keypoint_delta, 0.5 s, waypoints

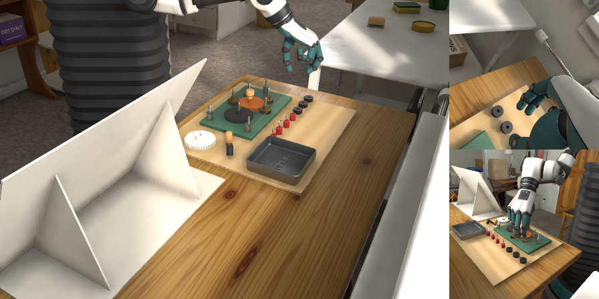R 201 434 1041, 1 100 0, 100 -1 -4, 35, tips 14 22 124, 24 71 125, 6 72 125, -10 39 64, -21 39 58. Base. Camera 550, 0 56 83, 100 -1 0

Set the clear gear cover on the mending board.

R370434455501500527494501472t500499500i500500500r500501502l500500501 B500500500
